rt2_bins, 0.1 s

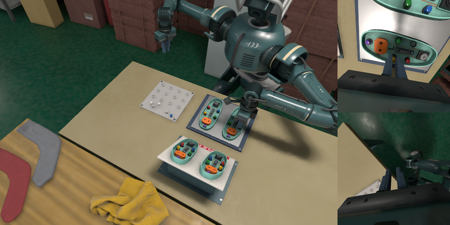R 320 -338 117, -1 0 -100, -100 -2 1, 15. L 321 244 48, 0 -1 -100, -91 -42 0, 10. Base. Camera 948 561 897, -37 -52 -77, -81 59 -1

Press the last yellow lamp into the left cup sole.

0 128 128 128 128 128 128 220 128 128 125 128 128 128 254 128 128 128
